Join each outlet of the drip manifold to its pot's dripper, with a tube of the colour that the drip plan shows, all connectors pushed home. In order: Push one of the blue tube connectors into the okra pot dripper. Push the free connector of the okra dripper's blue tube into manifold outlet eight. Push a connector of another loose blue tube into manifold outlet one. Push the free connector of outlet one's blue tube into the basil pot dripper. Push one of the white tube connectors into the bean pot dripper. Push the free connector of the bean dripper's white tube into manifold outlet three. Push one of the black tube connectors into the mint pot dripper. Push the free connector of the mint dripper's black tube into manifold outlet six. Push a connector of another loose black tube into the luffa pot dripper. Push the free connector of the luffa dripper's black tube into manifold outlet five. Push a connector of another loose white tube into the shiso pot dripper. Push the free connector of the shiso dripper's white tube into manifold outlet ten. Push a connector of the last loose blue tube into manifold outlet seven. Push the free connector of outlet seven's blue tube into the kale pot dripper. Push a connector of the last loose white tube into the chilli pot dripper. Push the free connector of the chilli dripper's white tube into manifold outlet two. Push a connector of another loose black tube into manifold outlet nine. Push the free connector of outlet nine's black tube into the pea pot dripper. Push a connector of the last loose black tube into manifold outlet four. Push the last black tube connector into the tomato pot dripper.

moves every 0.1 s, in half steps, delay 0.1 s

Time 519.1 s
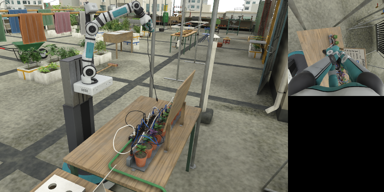C524 R519557737559578518514512402014t500511641i504520644m488510642r485491645l503496646e395554700

R497498497500500500500
hold
hold
hold
hold
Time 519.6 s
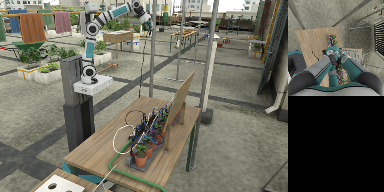C524 R519556737560578518514511402014t500511641i504520644m487510642r485491645l503496646e395554701

hold
hold
hold
hold
hold
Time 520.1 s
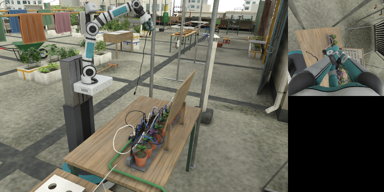C524 R519556737560578518514511402014t500511641i504520644m487510641r485491645l503496646e395554701

hold
hold
hold
hold
hold
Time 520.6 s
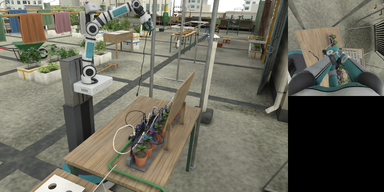C524 R519556737560578518514511402014t500511641i504520644m487510641r485491645l503496646e395554701

hold
hold
hold
hold
hold
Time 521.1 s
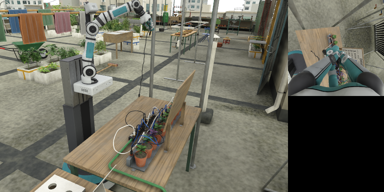C524 R519556737560578518514511402014t500511641i504520644m487510641r485491645l503496646e395554701

hold
hold
hold
hold
hold
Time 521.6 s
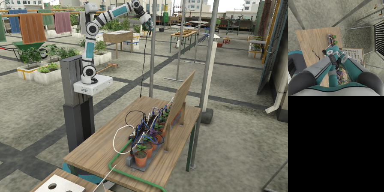C524 R519556737560578518514511402014t500511641i504520644m487510641r485491645l503496646e395554701

hold
hold
hold
hold
hold
